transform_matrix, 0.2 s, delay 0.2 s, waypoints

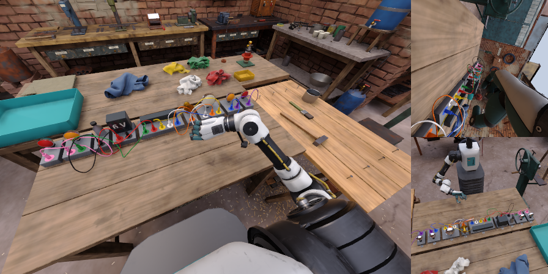R 477 -169 953, 83 31 -47, -34 94 3, 28, tips 16 17 106, 16 76 107, 6 44 74, -10 40 66, -21 39 59. Base. Camera 98 -36 1391, 57 -27 -77, -39 -92 3
matrix: -0.449 -0.336 0.828 0.477 -0.135 0.941 0.309 -0.169 -0.883 0.026 -0.468 0.953; gripper: 0.028; thumb: 0.016 0.017 0.106; index: 0.016 0.076 0.107; middle: 0.006 0.044 0.074; ring: -0.010 0.040 0.066; little: -0.021 0.039 0.059
base: 0.000 0.000 0.000

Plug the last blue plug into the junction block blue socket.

matrix: -0.455 -0.346 0.821 0.465 -0.139 0.938 0.319 -0.170 -0.880 0.031 -0.475 0.961; index: 0.016 0.076 0.108; little: -0.021 0.040 0.059
